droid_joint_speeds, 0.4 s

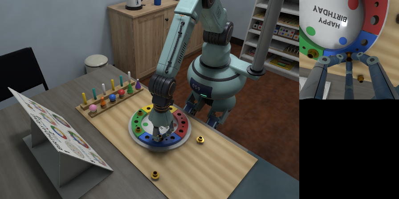R joints -13 36 96 -3 39 -62, 491 117 70, 0 0 -100, 22 97 0, 14, tips 0 -15 146, 13 7 146, -13 8 146. Torso joints 236. Base. Camera 934 518 744, -54 -56 -63, -72 69 0

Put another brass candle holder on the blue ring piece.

[0.00, 0.03, 0.00, 0.00, -0.03, 0.00, 1.00, 0.000, 0.000, 0.000, 0.000, 0.000, 0.000, 0.000, 0.000, 0.000, 0.000, 0.000, 0.000, 0.000]
